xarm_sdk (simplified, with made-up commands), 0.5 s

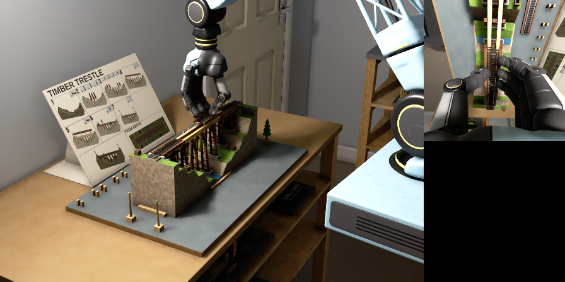R 710 -73 207, 0 0 -100, 99 13 0, 13, tips 0 -21 176, 30 16 178, 0 16 178, -30 16 178. Base. Camera -278 1166 834, 56 -72 -42, -79 -61 -1
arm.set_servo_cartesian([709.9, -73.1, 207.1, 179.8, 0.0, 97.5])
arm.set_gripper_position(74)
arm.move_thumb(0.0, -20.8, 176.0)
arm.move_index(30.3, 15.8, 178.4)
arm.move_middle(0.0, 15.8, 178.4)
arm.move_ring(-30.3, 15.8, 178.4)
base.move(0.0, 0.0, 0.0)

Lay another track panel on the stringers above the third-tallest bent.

arm.set_servo_cartesian([709.9, -72.5, 200.0, 179.9, 0.0, 97.5])
arm.set_gripper_position(0)
arm.move_thumb(0.0, -16.8, 174.4)
arm.move_index(30.3, 13.7, 178.3)
arm.move_middle(0.0, 13.7, 178.2)
arm.move_ring(-30.3, 13.7, 178.3)
base.move(0.1, 0.0, 0.0)
